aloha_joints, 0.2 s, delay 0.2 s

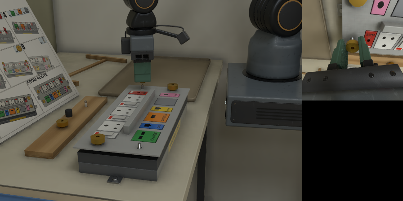R joints -28 16 123 0 41 -165, 386 175 89, 0 0 -100, -23 97 0, 24. Torso joints 475. Base. Camera 189 1116 381, 17 -92 -35, -98 -18 -1
[-0.492, 0.288, 2.144, 0.003, 0.715, -2.886, 0.26, 0.475, 0.000, 0.000, 0.000]

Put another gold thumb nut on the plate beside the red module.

[-0.488, 0.307, 2.144, 0.004, 0.695, -2.890, 0.00, 0.475, 0.000, 0.000, 0.000]
